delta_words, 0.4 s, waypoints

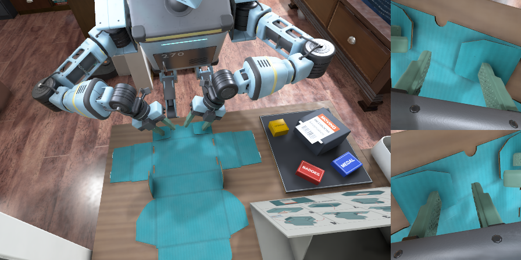R -149 675 511, 50 86 5, 86 -50 10, 41. L -43 673 523, -48 88 -5, 87 48 10, 63. Base. Camera 708, -5 80 60, 100 7 0

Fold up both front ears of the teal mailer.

R left 5 up 38 near 2 tipnear 1 tipleft 15 close 1 L right 2 up 34 near 2 tipaway 2 tipright 15 close 23 B500500500
